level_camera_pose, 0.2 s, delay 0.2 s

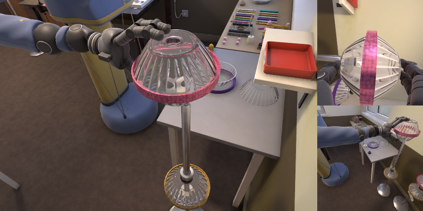R -25 279 416, 86 5 -50, 5 -100 -3, 138, tips 0 -82 177, 15 78 178, -15 78 179. Base. Camera 1500, -7 71 70, 99 10 0
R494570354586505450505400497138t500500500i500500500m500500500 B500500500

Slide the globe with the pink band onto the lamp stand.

R499575351587505450504400498123t500513503i500489502m500492502
